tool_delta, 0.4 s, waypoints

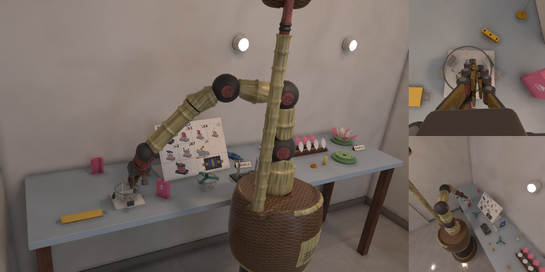R -273 841 1418, -29 82 50, 86 0 51, 1. Base. Camera 938, 3 38 92, 100 -7 0

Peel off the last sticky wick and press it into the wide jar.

R495499507500500500499 B500500500
